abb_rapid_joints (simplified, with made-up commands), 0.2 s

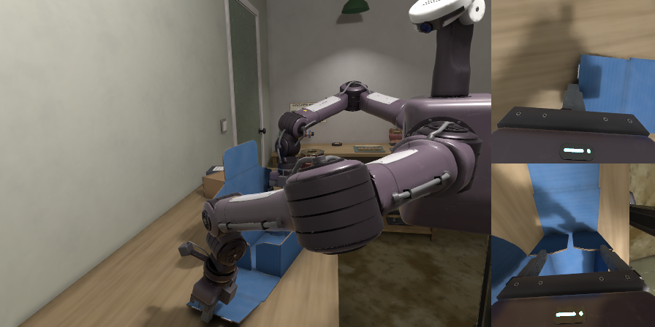R joints 110 34 -115 102 -67 17 69, 485 -118 113, 0 11 -99, -100 2 1, 105. L joints 96 70 -116 105 -52 -13 -59, 509 340 19, 34 -3 -94, -3 -100 2, 0. Torso joints 938. Base. Camera 117 844 519, 46 -86 -23, -89 -46 -5
T_ROB_R: MoveAbsJ [110.5,34.0,-114.9,101.6,-67.5,16.6,68.8], v10, fine, tool0;
T_ROB_R: g_MoveTo 104.8;
T_ROB_L: MoveAbsJ [95.8,69.9,-115.6,105.4,-52.4,-12.9,-59.4], v10, fine, tool0;
T_ROB_L: g_MoveTo 0.0;
Set_torso [938.4];
Set_base [0.0,0.0,0.0];

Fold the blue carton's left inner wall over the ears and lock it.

T_ROB_R: MoveAbsJ [109.6,33.8,-115.6,101.4,-66.9,15.8,68.6], v30, fine, tool0;
T_ROB_R: g_MoveTo 105.0;
T_ROB_L: MoveAbsJ [97.5,74.3,-112.4,105.8,-52.4,-2.8,-60.4], v200, fine, tool0;
